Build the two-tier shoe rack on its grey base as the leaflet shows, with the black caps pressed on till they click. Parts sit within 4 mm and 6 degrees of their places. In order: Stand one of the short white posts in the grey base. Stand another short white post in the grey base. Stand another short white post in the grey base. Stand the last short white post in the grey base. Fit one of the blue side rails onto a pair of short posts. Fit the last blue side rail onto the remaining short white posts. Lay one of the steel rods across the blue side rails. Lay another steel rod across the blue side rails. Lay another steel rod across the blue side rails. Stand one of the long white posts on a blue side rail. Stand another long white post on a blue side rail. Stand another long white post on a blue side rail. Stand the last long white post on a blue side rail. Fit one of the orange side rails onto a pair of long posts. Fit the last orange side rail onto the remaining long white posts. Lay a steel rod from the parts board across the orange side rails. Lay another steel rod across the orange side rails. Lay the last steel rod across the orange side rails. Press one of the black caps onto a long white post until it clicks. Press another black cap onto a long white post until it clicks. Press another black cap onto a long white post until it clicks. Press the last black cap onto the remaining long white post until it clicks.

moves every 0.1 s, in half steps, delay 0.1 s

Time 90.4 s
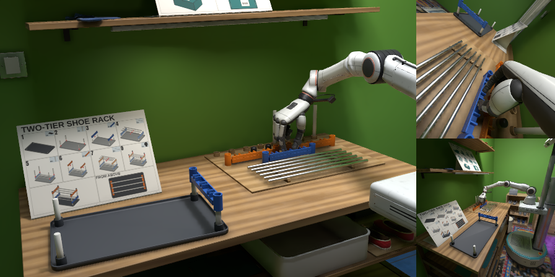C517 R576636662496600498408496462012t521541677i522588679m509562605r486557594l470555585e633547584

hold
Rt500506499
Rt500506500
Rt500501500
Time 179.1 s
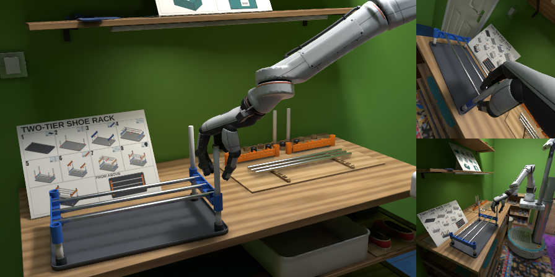C517 R503603520493599508419489558032t522540677i534593678m509593678r486557591l469556583e629498509

R531484541l501499501
R528494538l501499501
R524502539t500502500i500499500m500499500
R524502551502504501500
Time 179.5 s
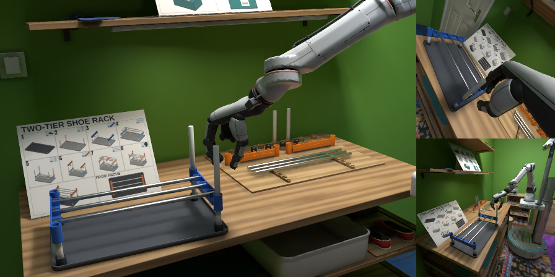C517 R508598528492599508419489558032t522540677i534593678m509593678r486557594l470555585e635493512

R529500570502510501500
R538502589502512501500i500499500
R543502599500512500500
R542500601500512500500
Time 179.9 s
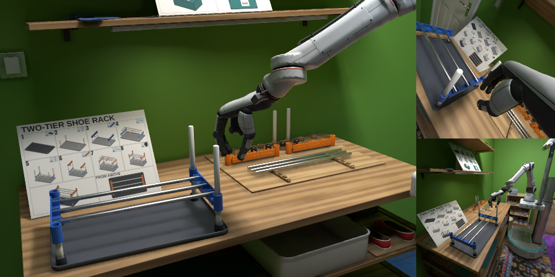C517 R515597543492599509423488562029t522542677i534592678m509592678r486557594l470555585e640490516

R542498601502514499500
R543500599504514499500
R542500601504514501500
R544500603502514501500
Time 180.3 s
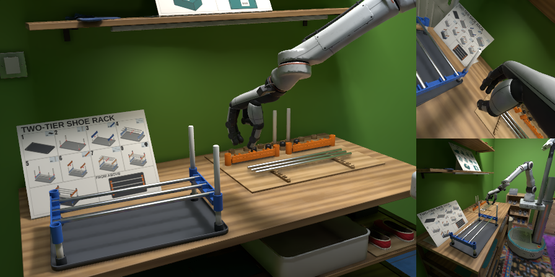C517 R525597568493599510430488570029t522541677i534591678m509592678r486557594l470555585e644488522

R542500601502514501500
R543500599502514501500
R543500599504514501500
R543500599504512499500
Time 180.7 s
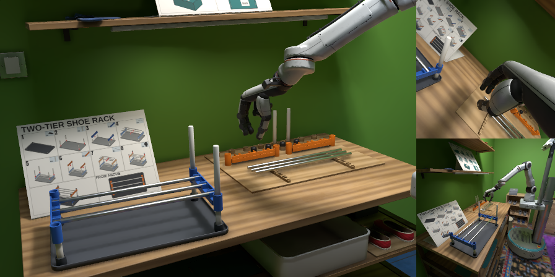C517 R535596591493599511438487577029t522541677i534591678m509592678r486557594l470555585e647487528

R544500601504512499500
R542500601502514501500
R542498601502514501500
R543498599504514501500
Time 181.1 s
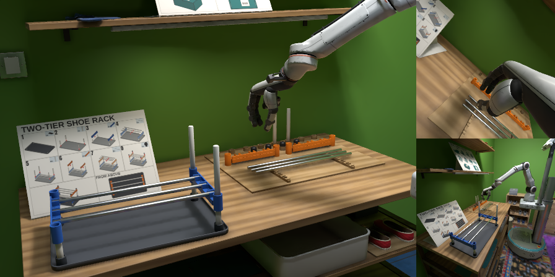C517 R543596611494599512444486582029t522541677i534591678m509592678r486557594l470555585e649488535

R541498598504514501500
R541498598504514501500
R543498599504512501500
R544498601504514501500
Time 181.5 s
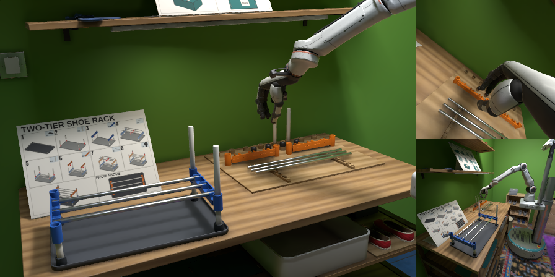C517 R553595636494599514454485587029t522541677i534591678m509592678r486557594l470555585e649490543

R544500601504514501500
R541498598504512501500
R541496598504512501500
R542496601502514501500
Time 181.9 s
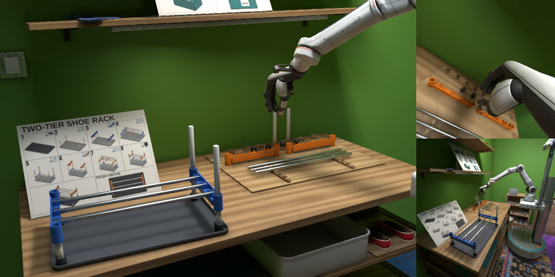C517 R563595659495599515462484591029t522541677i534591678m509592678r486557594l470555585e649494552

R542498601502514501500
R542498601504514501500
R543498599504514501500
R543496599504514501500
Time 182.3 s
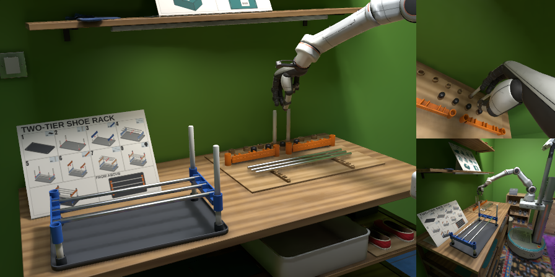C517 R572594682496599516472484595029t522541677i534591678m509592678r486557594l470555585e649502563

R542498601504514501500
R541500598506512502500
R534510581506510500500
R521526553504508499500
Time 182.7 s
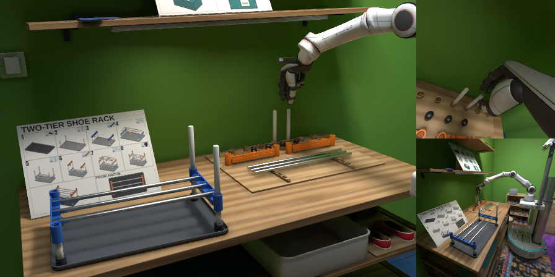C517 R582594704497598517481482597029t522541677i534591678m509592678r486557594l470555585e649513574

R508528528
R501516509
hold
hold
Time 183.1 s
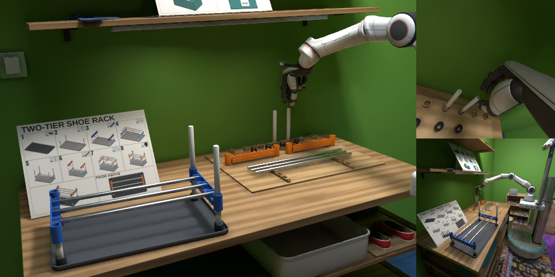C517 R584598710497598518484481597029t522541677i534591678m509592678r486557594l470555585e648520580

hold
hold
hold
R497498495
hold
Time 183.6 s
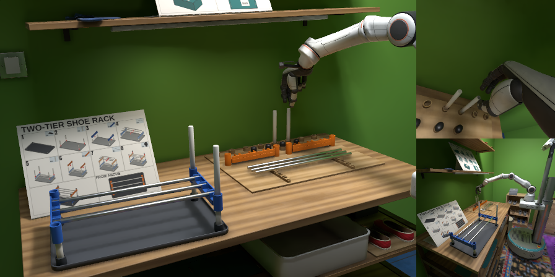C517 R584598710497598519484481597029t522541677i534591678m509592678r486557594l470555585e648520579

hold
hold
R497522503
R496548507
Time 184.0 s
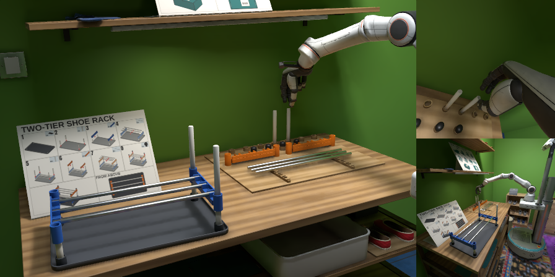C517 R584598709497598519484481597029t522541677i534591678m509592678r486557594l470555585e648519579

R496570505
R498574501499500502500
R499580498
R501580498t500503500i500497500m500497500
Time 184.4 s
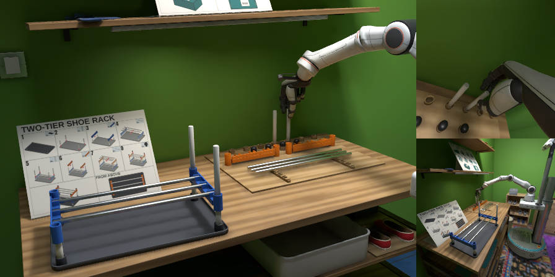C517 R583610711497598518484482597029t522541677i534591678m509592678r486557594l470555585e646525582

R499566498t500505500i500494500m500495500
R499550498t499505500m500494500
R499526498t499505500i500494500m500494500
Rt500505500i500494500m500494500
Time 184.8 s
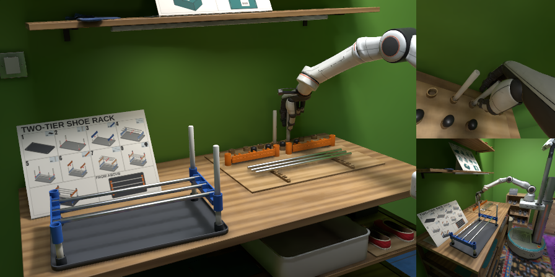C517 R583626711497598518484482597018t521546677i534586678m509587678r486557594l470555585e645532585

R499500498t500505500i500494500m500494500
Rt500505500i500494500m500494500
Rt500502500i500494500m500494500
Rt500502499i500498499m500498499
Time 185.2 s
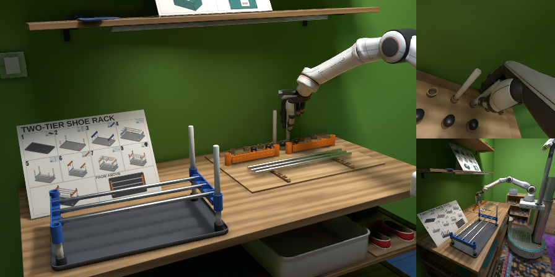C517 R583626711496598518484482597008t521551677i534579679m509580679r486557594l470555585e645532585

Rt500506498i499498499m500498498r500500499l500500499
R499498496t501511496i499498498m499497497r500500496l500500496
R499476498t501512496i499496498m499495497l501501496
R499452496t501511497r500500496l501501496
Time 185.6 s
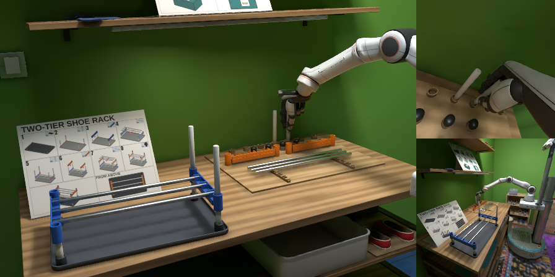C517 R583626711497598518484482597006t522551677i534578678m509580678r486557593l470555583e645532585

R505428485r500500496l501501496
R512422468m500495498r500500496
R520436448501500498500r500501496l500501497
R527462431t500509497r500501496l500501497
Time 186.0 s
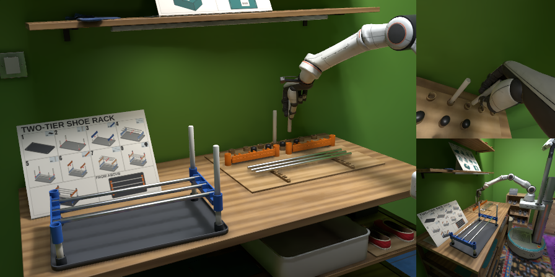C517 R585610707496598519484481597005t522553676i534578678m509580678r486557587l470557578e647522581

R526484435
R520496450r499501496l500501497
R511506472
hold
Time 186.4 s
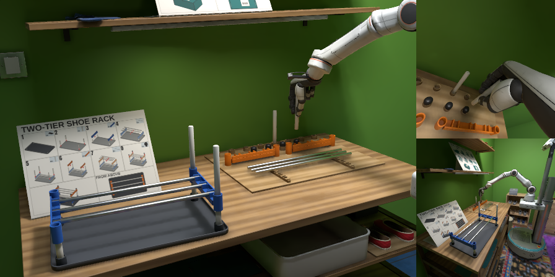C517 R590607695497598519484481597005t522553676i534578678m509580678r486558582l469558574e652508572

R501502496r500502498l500501498
hold
hold
B500505500
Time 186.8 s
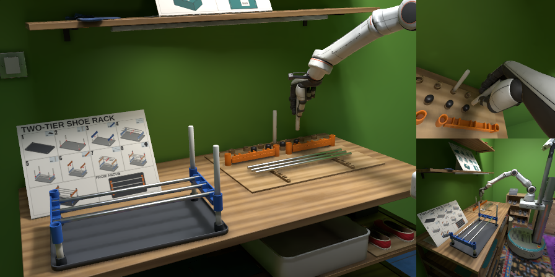C517 R590607695497598518484481597005t522553676i534578678m509580678r486560580l469559572e652507571

B500514500
B500525500
B500535500
B499543500
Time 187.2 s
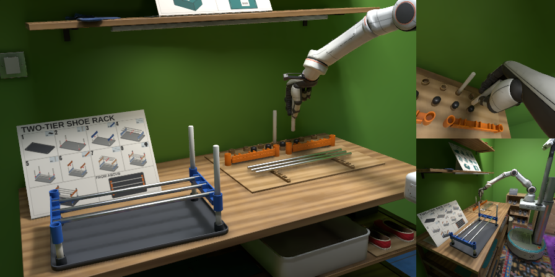C517 R583607691497598518483482597005t522553676i534578678m509580678r486560580l469559572e647508569

B499550501
B500556501
B500561500
B499565500
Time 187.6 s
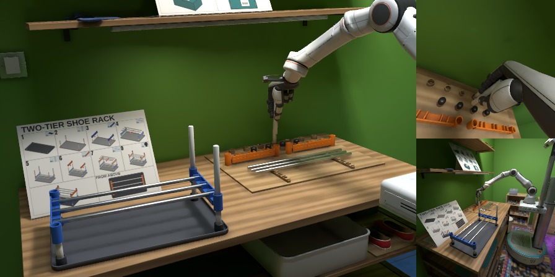C517 R562607682497598518483481597005t522553676i534578678m509580678r486560580l469559572e627507560

B499568501
B500568501
B500566501
B499564501
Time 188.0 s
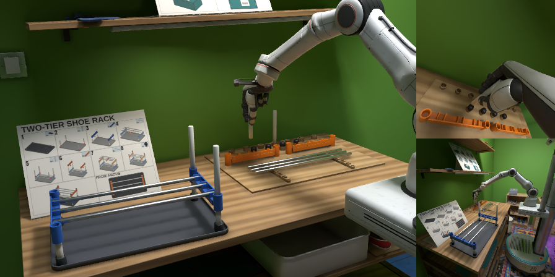C517 R535607670497598518483481597005t522553676i534578678m509580678r486560580l469559572e601507548

B499560500
B500554500
B500547500
B500538501
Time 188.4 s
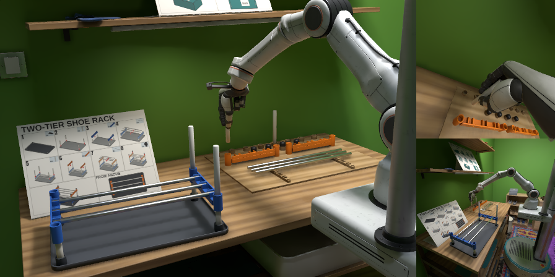C517 R514607660497598518483481597005t522553676i534578678m509580678r486560580l469559572e577507537

B500528501
B500519500
B500509500
hold
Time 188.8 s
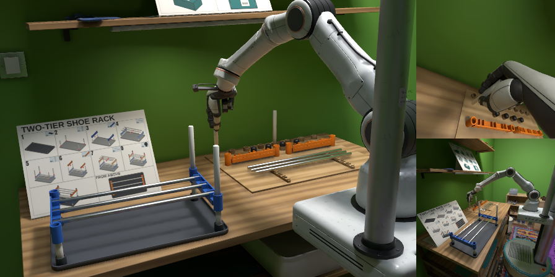C517 R502607655497598518483481597005t522553676i534578678m509580678r486560580l469559572e565507532

hold
hold
hold
R489498476500496500500
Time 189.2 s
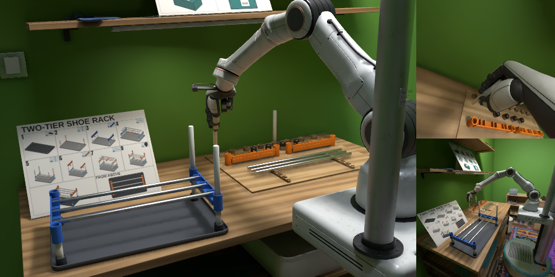C517 R502607655497598518483481597005t522553676i534578678m509580678r486560580l469559572e564507532

R475496451500492500500
R460492427500488500500
R451492414500484500500
R449494407500484500500
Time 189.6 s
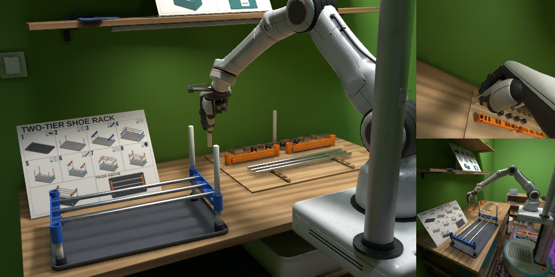C517 R495606643496598518476481595005t522553676i534578678m509580678r486560580l469559572e564503527

R449494407498484499500
R445494408498482499500
R444494410498482499500t499509497i498495498r499501499
R445494408498482501500
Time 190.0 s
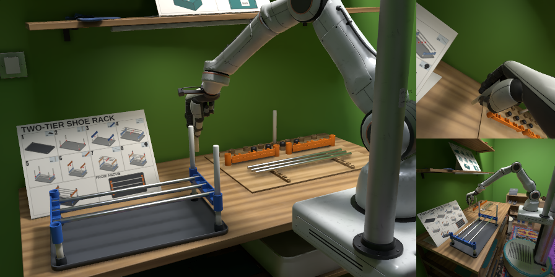C517 R483604623494598518464481591005t522553676i534578678m509580678r486560580l469559572e563496517

R446494410498482501500
R444494410498482499500
R443494413498484499500
R440494415498482501500
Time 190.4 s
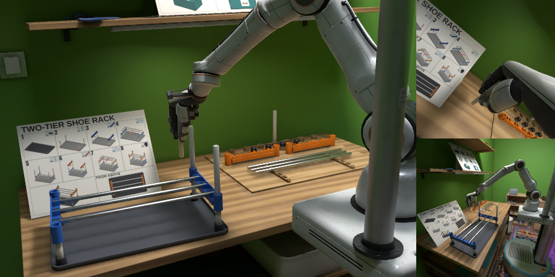C517 R470602604492598517453481586005t521552676i533578677m509580678r485561579l469559572e562492509

R439494414498482501500
R438492416498482499500
R435492417498482499500
R433492419498480501500
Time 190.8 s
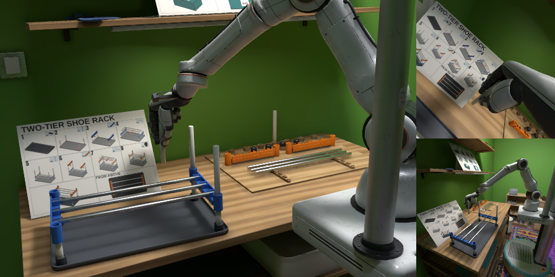C517 R456600586490598515442482579005t521552676i533578677m509580678r485561579l469559572e560491503

R434494421498480501500
R431492424498480501500
R426490427498480501500
R423490430498480499500
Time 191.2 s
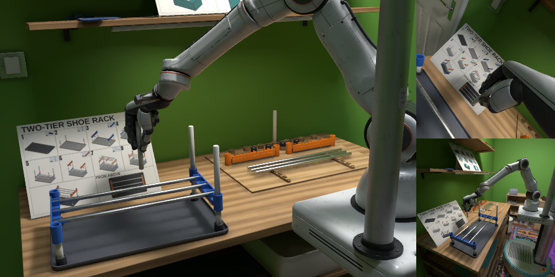C517 R443598570489598513432483571005t521552676i533578677m509580678r485561579l469559572e556491498

R420492434500480500500
R416490439499480502500
R414490446498480501500
R410488451498480501500
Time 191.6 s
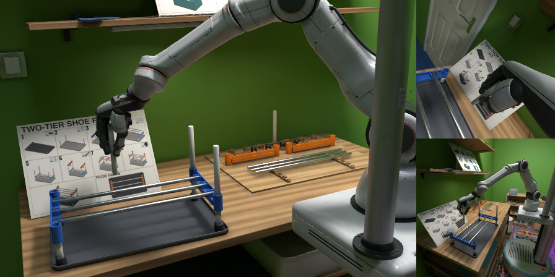C517 R423596554488599511421484559005t521552676i533578677m509580678r485561579l469559572e549496496

R407490455499480504500
R407488455499480504500
R407488455499478502500
R409492455499478504500
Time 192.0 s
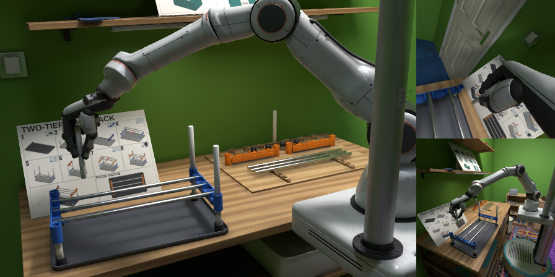C517 R405594545487599508414484548005t521552676i533578677m509580678r485561579l469559572e538505496

R416498460499482504500
R441514474499488504500
R467528484499492504500
R489522496
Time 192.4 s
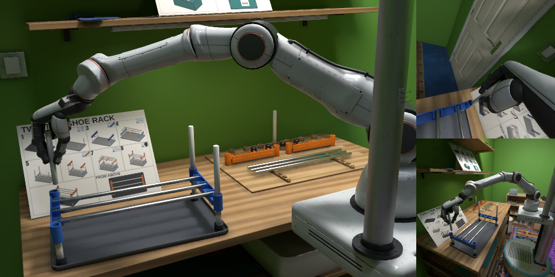C517 R387594536486599506408485536005t521552676i533578677m509580678r485561579l469559572e527519496

hold
R504498501
hold
R502502501
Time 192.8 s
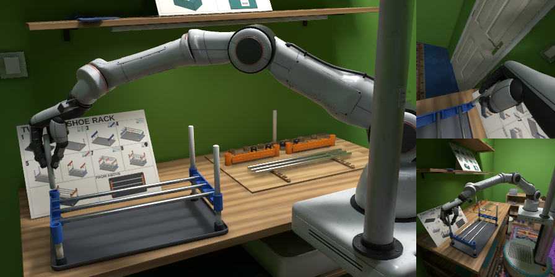C517 R385597536485599505408484535005t521552676i533578677m509580678r485561579l469559572e526521497

R502504501
R502508501501500498500
R502520501
R502532501
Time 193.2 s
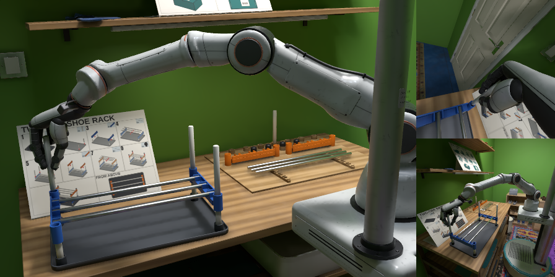C517 R385598536485599505408484535005t521552676i533578677m509580678r485561579l469559572e525522497

R504536499
R504526499
R504512499
hold
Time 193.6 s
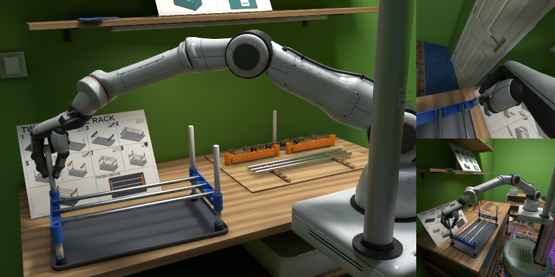C517 R385605536486599505408485535005t521552676i533578677m509580678r485561579l469559572e524524497

hold
Rt500507498i500497499m500496498
Rt500502500i500499500m500499500
Rt500499500i500501500m500501500
Rt500499500i499501500m500501500
Rt500498500i500502500m500502500
Rt500498500i500503500m500502500
R502500499t500494500i500507500m500506500r500499502l500499502
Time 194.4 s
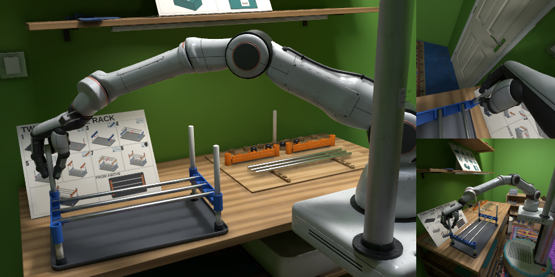C517 R385605536486599505408485535009t520550676i533580678m509582678r485561579l469559572e524524497

Rt501490500i500512500m500511500
Rr500497509l500499506
Rr500498506l502497509
hold
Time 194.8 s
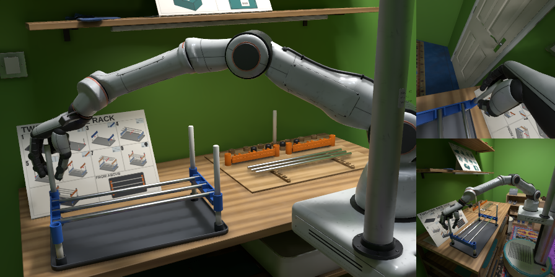C517 R385605536486599505408485535028t521541677i533591678m509592678r486559583l468558575e524524497

Ri500501500r500500503l501500504
R502496499l500500503
R504478499r500500503
R505460504r500500503
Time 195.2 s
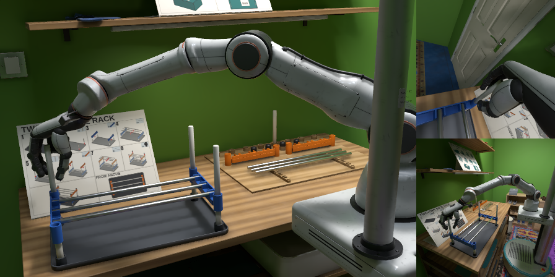C517 R385605536486599505408485535032t521540676i533593678m509593678r486558589l469556582e524524497

R513458525r500500503l501500501
R522474544r500500503
R523490549
R521496540t500502500i500499500m500499500
